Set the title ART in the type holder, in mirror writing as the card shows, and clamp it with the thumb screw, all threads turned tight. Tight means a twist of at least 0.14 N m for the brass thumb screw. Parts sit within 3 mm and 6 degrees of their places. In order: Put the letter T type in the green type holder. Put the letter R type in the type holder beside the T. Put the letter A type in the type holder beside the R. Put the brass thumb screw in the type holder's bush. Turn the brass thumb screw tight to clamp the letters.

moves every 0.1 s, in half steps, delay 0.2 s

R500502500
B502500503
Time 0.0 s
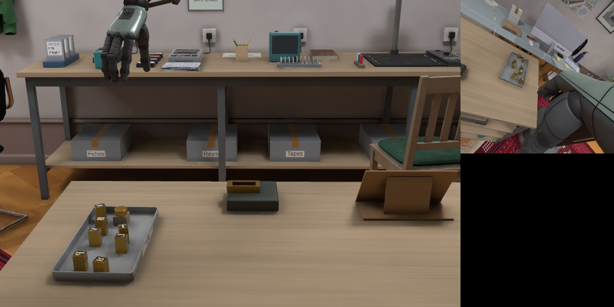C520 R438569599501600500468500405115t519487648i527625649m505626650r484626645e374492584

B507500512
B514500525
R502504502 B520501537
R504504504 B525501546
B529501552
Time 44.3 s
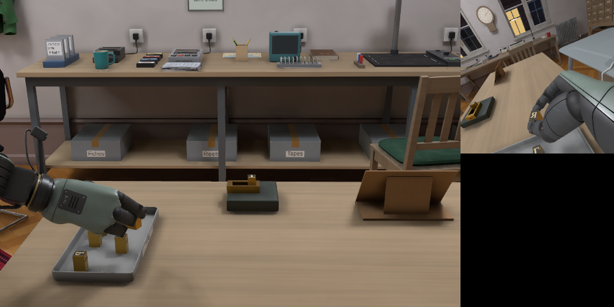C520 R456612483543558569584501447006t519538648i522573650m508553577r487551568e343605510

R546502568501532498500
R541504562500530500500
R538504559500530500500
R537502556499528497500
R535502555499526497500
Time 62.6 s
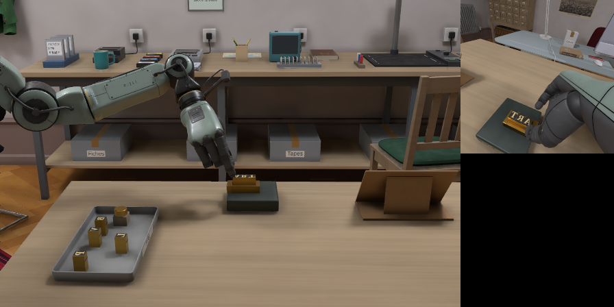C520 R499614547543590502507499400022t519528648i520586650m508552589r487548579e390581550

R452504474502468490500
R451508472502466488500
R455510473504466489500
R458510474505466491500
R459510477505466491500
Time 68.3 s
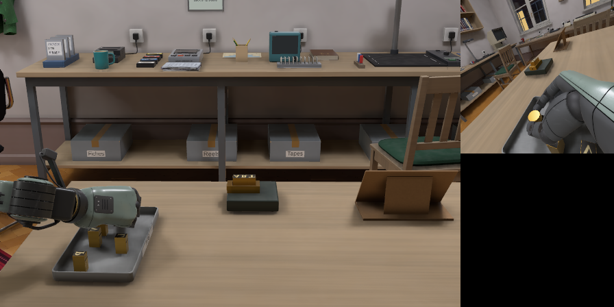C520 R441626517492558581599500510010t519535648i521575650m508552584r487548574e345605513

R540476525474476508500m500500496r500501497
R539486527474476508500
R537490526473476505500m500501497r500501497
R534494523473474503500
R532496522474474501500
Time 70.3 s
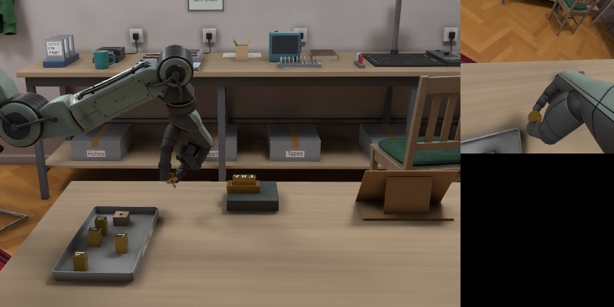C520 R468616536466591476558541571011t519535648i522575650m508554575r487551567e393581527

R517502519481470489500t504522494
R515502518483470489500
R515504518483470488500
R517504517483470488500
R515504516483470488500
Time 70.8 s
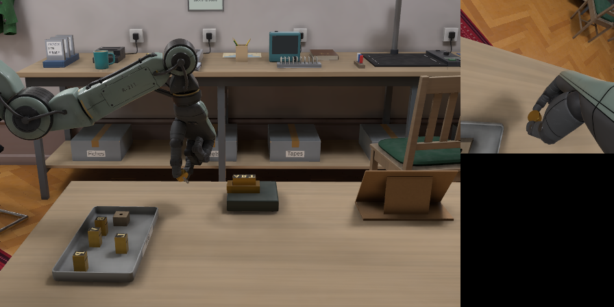C520 R474616540485586452541550577011t520535648i522575650m508554575r487551567e394580535

R515506516484470486500
R515508516486470486500
R517508519486468486500
R517510517486468486500
R517512517486468486500
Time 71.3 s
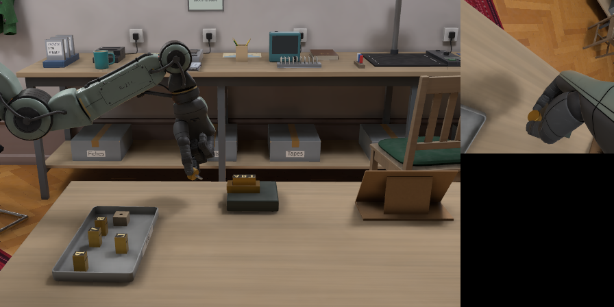C520 R479616544512578438525558578011t521535648i522576650m508554575r487551567e390583540

R518514515488468487500
R518520515488468485500
R516528514488468485500
R513534511490470486500
R506540506493478489500t502521493
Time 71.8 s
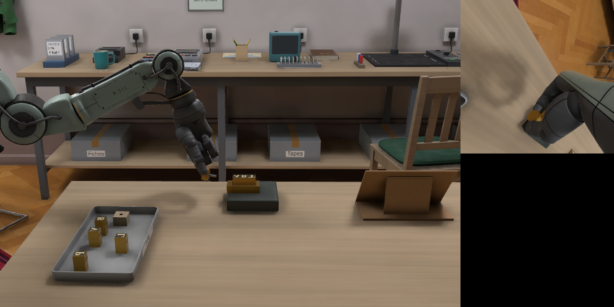C520 R486619549541566437509565575011t521535648i522576650m508554575r487551567e385587543

R501540503496488494500
R500526500499494497500
hold
hold
hold
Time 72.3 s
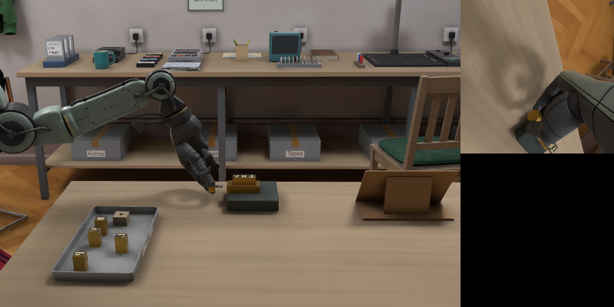C520 R488628551556559442502570572010t520535648i522576650m508554575r487551567e379591543

R502502501
R504502499
R506502500
R506502500
R506500500500498500500
R507500498
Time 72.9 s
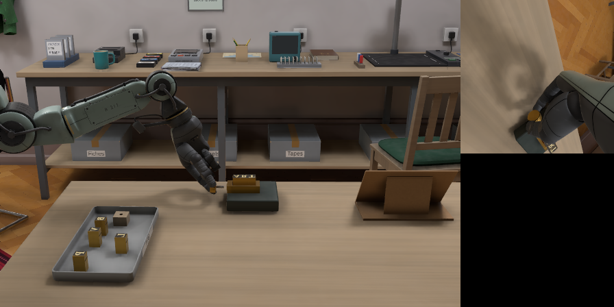C520 R489628551556559442501569572010t520535648i522576650m508554575r487551567e379591543

R509500499
R508502501
hold
R500502500
hold
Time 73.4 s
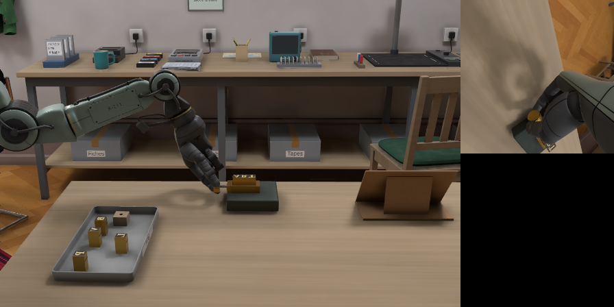C520 R491628551557559443501569572010t520535648i522576650m508554575r487551567e381589543

hold
R504502499
R511502500
R511502500
R509502499
R504500499506500500500
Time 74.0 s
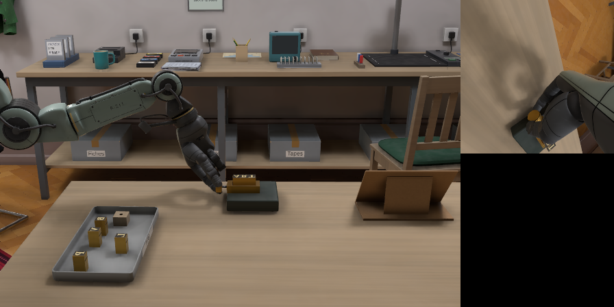C520 R493628551557559443501569572010t520535648i522576650m508554575r487551567e382589543

R503500499517500500500
R501498496526500499500
R501498496532500499500
R502498494536500500500
R502498494536500500500
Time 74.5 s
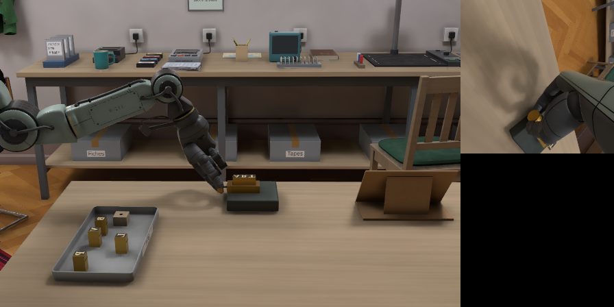C520 R493628550557566451501558581010t521535648i522576650m508554575r487551567e382589540

R502498494537500498500
R500500494537500498500
R500500494537500498500
R502500494536500500500
R502500494534500500500
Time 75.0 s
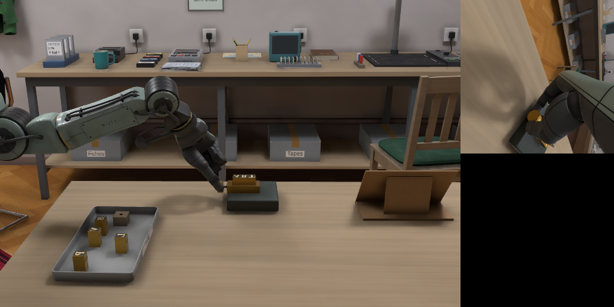C520 R493627550557579477502527596011t521535648i522575650m508554575r487551567e381591531

R500502494535500498500t501521493
R500502494537498498500
R500502494536498500500
R502502494536500500500
R502502494535500498500
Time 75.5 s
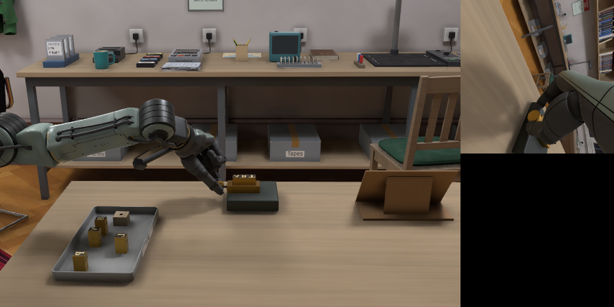C520 R493627549557582505501493600011t520535648i522575650m508554575r487551567e379592524

R500504494535500498500
R500504494537500498500
R502504494536500500500
R502504494536500500500
R500506494535500498500
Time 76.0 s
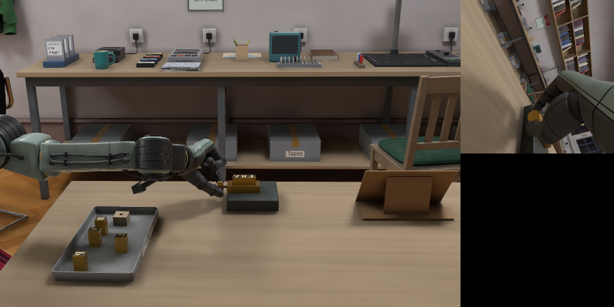C520 R493627549558575532501460592011t520535648i522575650m508554575r487551567e379591518

R500506494535500498500
R501506496534500500500
R501506496532500501500
R501504496520500499500
hold
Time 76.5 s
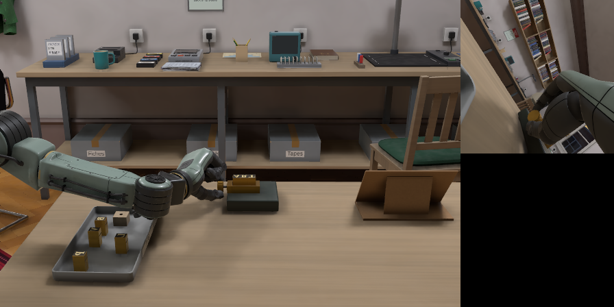C520 R493627548559560554501432574011t520535648i522575650m508554575r487551567e383588513

hold
R502502501499500502500t501516496i502484495
R504504501497500503500t500506499i500494499
R503502503483500500500t500499500i500501500
R502500505470500500500
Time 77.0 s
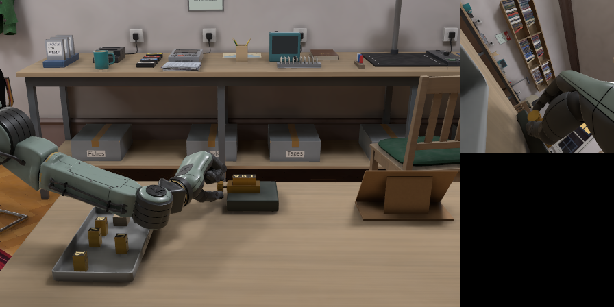C520 R493627548558558557502429570011t520534648i522576650m508554575r487551567e386586512

R502500507464500500500
R500502506461500501500t499500500i500501500
R500500506464502500500t500498500i500503500
R500498506464502500500t500496500i500504500
R500500506464500500500
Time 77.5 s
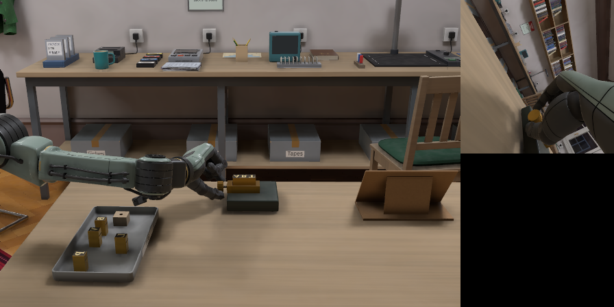C520 R494628549559572538502452588015t520532648i521578650m508554575r487551567e381590515

R500500506464500500500t499499500i499502500m500499504r500499504
R500502506464500500500m500498508r500498506
R500500506464500500500i499501500m500498509r500499506
R500500506464500500500m500500507r500499507
R499502508464500500500m500501506r500499506
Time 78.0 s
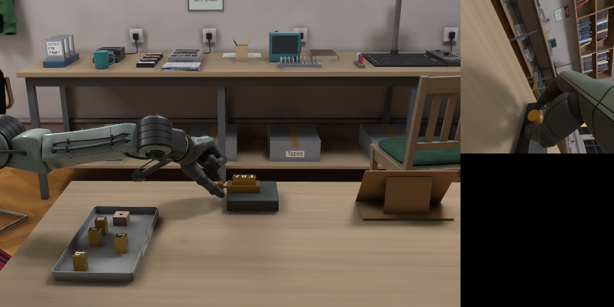C520 R494627549559580511502485599019t520529648i521582650m508552581r487550572e378592521

R499504508464500500500m500500503r500499505
R500502506464500500500m499500503
R500502506464500500500
R502502507466500500500
R500504506464500500500
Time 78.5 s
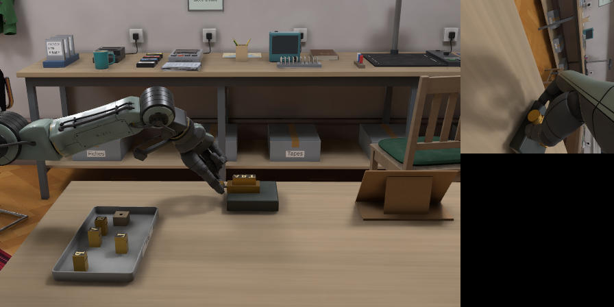C520 R493627550560579483502519598019t520530648i520583650m508552589r487548579e379592528

R500504506464500500500
R500504506464500500500
R500504506464500500500
R500508506464500500500
R500508506464500500500
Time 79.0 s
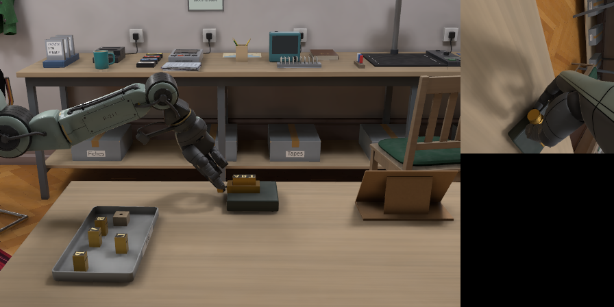C520 R494627550560568458502551586019t520530648i520583650m507552589r487548579e380591536

R500506506464500500500
R500504506466500500500
R499504504478500501500
hold
hold
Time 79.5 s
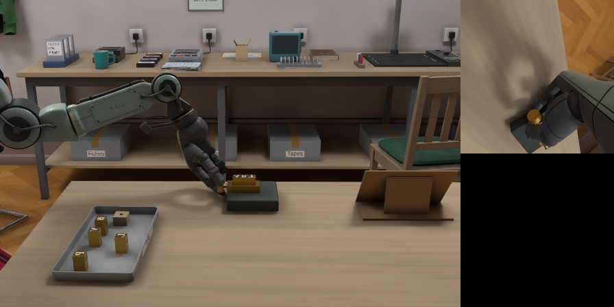C520 R494628551560551438502576565019t520530648i520583650m507552589r487548579e381589544

hold
R500502500503498499500t500503500i500496500
Rt500504500i500494500
R501502498502500501500t500504500i500494500
Rt500503500i501494500
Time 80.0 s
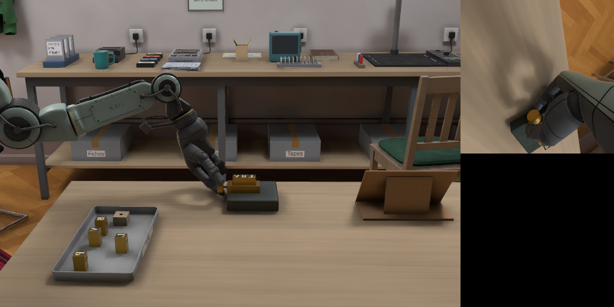C520 R493628551561551439501576565016t520531648i521581650m507552589r487548579e381589545

R500502500504500499500t500503500i500498499
R500500500509500499500i501495499
R501500498513500500500t500509498i501489497m500500497r500500498
R501500496519500500500t501516496i502483495m501500496r500500496
R500498494528500499500t502517495i503482494m501500496
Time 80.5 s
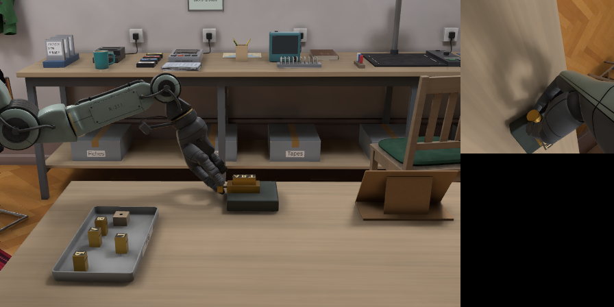C520 R493628551560555442501572569011t520534649i521576650m507552589r487548579e381589543

R500498494537500498500t502518495i503481494m500500496r500500496
R500498494539500499500m500500496r500500497
R500498494539500499500m500500496r500500497
R501500492539500499500m500500496r500501497
R501500492539500499500
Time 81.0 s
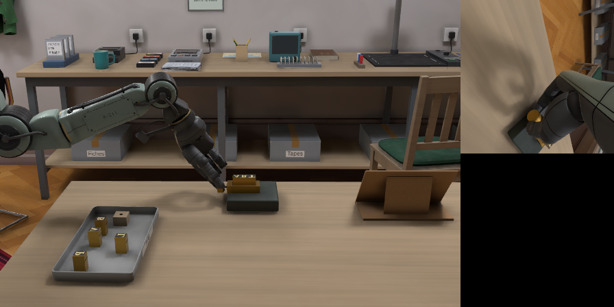C520 R493627550561568460502549587010t519535648i521575650m508553583r487549573e380591537

R501500492539500499500m500500496r500501497
R501502492539500499500
R501502492539500499500m500501497r500501497
R501502492539500499500
R501504492539498499500
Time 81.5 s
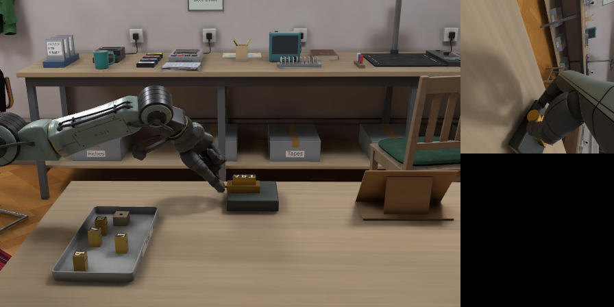C520 R493627550561578487503515599010t519535648i521575650m508553577r487550569e378593528

R501504492540500500500
R501504492540500500500
R501506492539500499500
R500506494539500499500
R500506494539500499500
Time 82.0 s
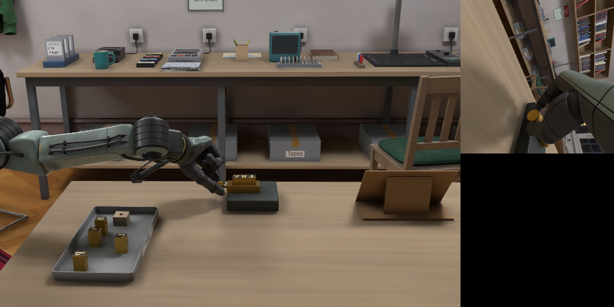C520 R493627549562577517502477597011t519535648i521575650m508554576r487551567e377593521

R500508494539500499500
R500508494539500499500
R502508494539500499500
R501508496534500500500t504517495r500501500
R501506498522500499500
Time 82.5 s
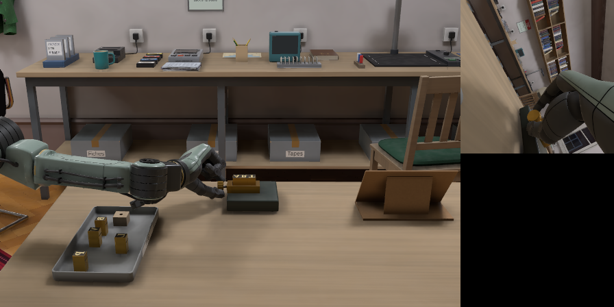C520 R493627548562565543502443582011t519535648i521576650m508554576r487551567e378592516

hold
hold
hold
hold
R502506501
R501506503
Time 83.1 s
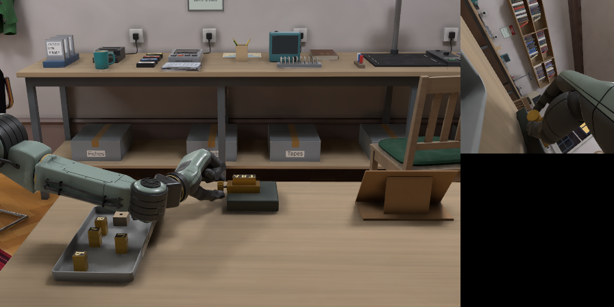C520 R493627548563558551502433574011t520535648i521575650m508554576r487551567e381590514

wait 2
Rt502513497i502487496
R501506503496500501500t501504499i501495499
R501504504483498500500t500499500i500501500
R502502507468500501500
R502500507461500501500t500499500
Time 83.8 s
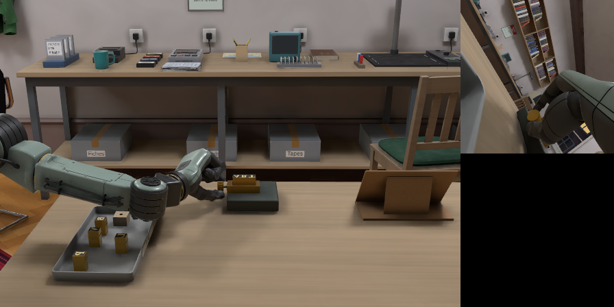C520 R493627548563560550502435576012t519534648i521576650m508554576r487551567e381590514

R501498504461500501500i500500499
R502498505463500502500t500497500i499503500
R502498505464500500500t500495500i499507500m500499503r500499503
R500500506462500499500i499505500m500500505r500499506
R499502508461500501500t501499500m500498509r500499506
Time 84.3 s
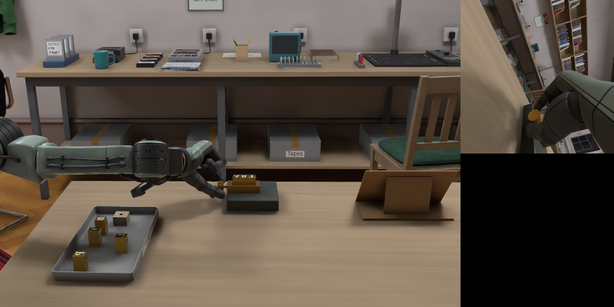C520 R494628549562574526502466594016t519531648i520579650m508554576r487551568e377593518

R499500508463500502500t500501500m500499508r500499507
R500500506463500502500t500502500m500501505r500499506
R500502506461500501500i500499500m499501504r500499505
R502502507461500501500
R502502507461500501500r500499501
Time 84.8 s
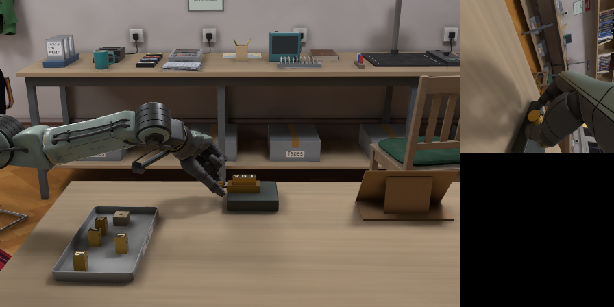C520 R494628550562579498502501600020t519529649i520584650m508553586r487549578e377593524

R499502508463500502500m500500502
R499504508463500502500
R500504506462500499500
R500504506462500499500
R500504506461502501500
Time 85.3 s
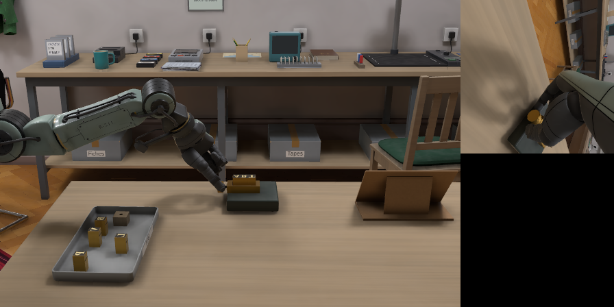C520 R494628550561572467502540592019t519530649i520583650m508552590r487548580e379592533

R500506506463502502500
R500506506463500502500
R500508506461500501500
R501506504466500500500
R501504504478500501500
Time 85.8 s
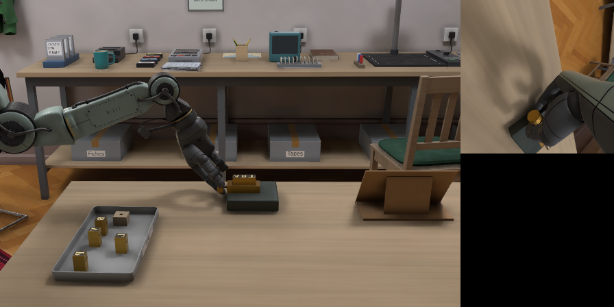C520 R494628550561558446502567574019t519530649i520583650m508552590r487548580e380590541

R499502502
hold
hold
hold
hold
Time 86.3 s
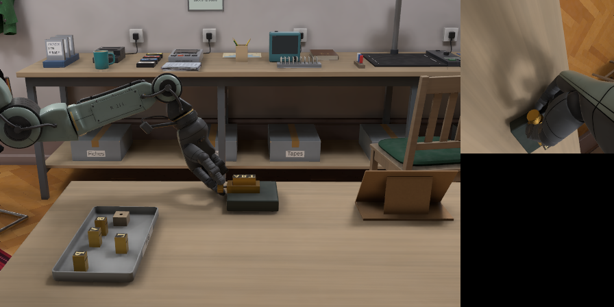C520 R494628551560551438501577564019t519530649i520583650m508552590r487548580e381589545

Rt500503500i500496500
Rt500504500i500495500
R500502500502500501500t500504500i501495500
Rt500504500i501494500
R501502498504500499500t500499500i501495500
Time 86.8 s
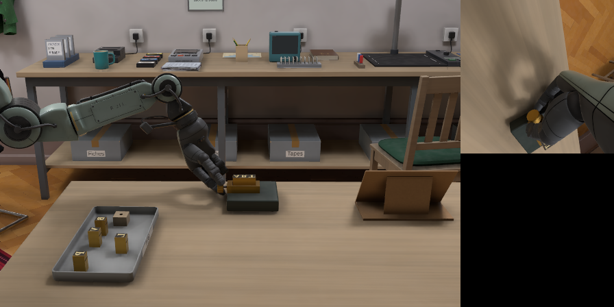C520 R494628551560551439501576565014t520532649i520579650m508552590r487548580e381589545

R501502498509500499500t500501500i500499500
R501502498513500498500t501507498i501494498m500500499r500500499
R501500496519500500500t501515496i501488496m500499496r500500496
R499498496528500499500t502519495i502483495
R500498494536500500500i502484495m500500496r500500496
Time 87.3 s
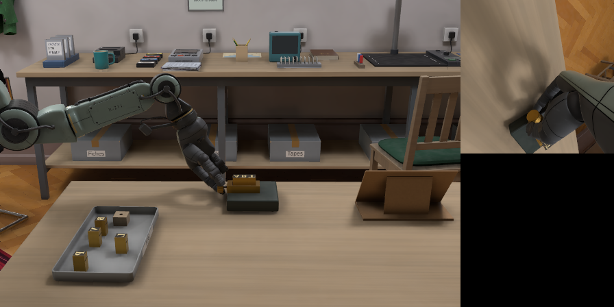C520 R494628551561556443502571571012t519533648i521576650m508552589r487548579e381589543

R500498494539500499500i503483495m500500496r500500497
R500500494539500499500m500500496r500500497
R500500494539500499500m500500496r500501497
R500500494539500499500
R501502492539498499500m500500496r500501497
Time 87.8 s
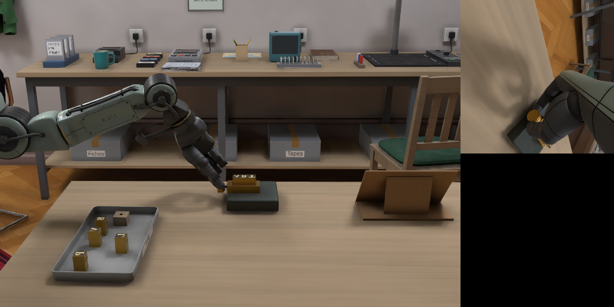C520 R494627550561571465502543590010t519534648i521575650m508552582r487548573e379592535

R501502492539498499500
R500502494539500499500m500501497r500501497
R500504494539500499500
R501504492539500499500
R501506492539500499500m500501498r500502499
